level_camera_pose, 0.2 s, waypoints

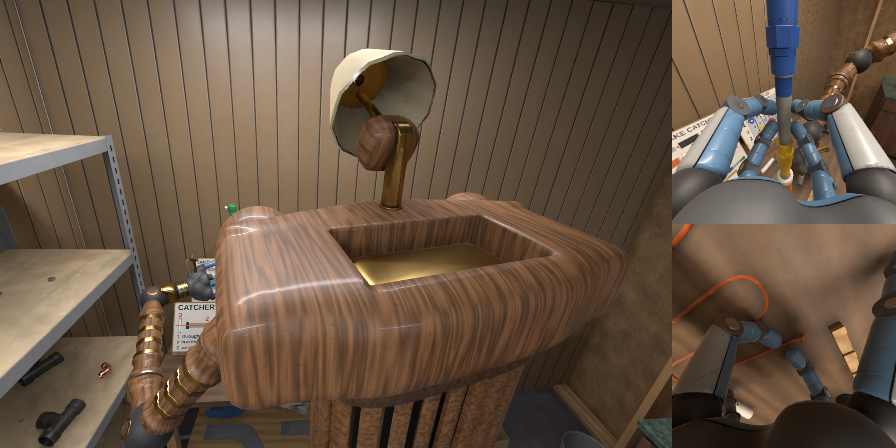R -142 1124 1066, 0 100 0, -97 0 -24, 17, tips 0 -18 163, 146 0 157, 0 18 163, -146 0 157. L -344 659 1032, 78 0 63, 44 -71 -55, 29, tips 0 25 179, 24 -1 178, 1 -23 178, -25 1 178. Base. Camera 1127, 2 39 92, 100 -5 0
R464781517500600500403500476017t500500500i500500500m500500500r500500500 L414665508578500563544429445029t500500500i500500500m500500500r500500500 B500500500

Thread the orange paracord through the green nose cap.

R465782517500600500403500476016m500499500 L414665508578500563544429445013t501491496i488507495m494511494r512494494
